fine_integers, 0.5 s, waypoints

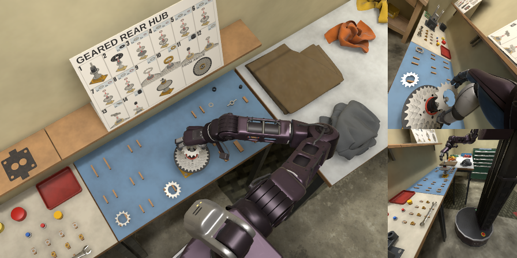R 388 -205 982, 12 1 -99, 68 73 9, 64, tips 12 0 105, 20 76 105, 5 77 105, -8 34 51, -18 33 47. Base. Camera 14 114 2256, 30 -26 -92, -67 -74 -1
38832,-20528,98153,11196,28225,828,6385,1232,4,10470,1980,7635,10496,532,7665,10527,-821,3438,5141,-1755,3330,4660,0,0,0

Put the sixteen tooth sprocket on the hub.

38854,-20666,94532,11215,28202,848,4956,1246,570,10528,1931,7287,10513,539,7444,10522,-831,3458,5124,-1722,3327,4651,0,3,-2
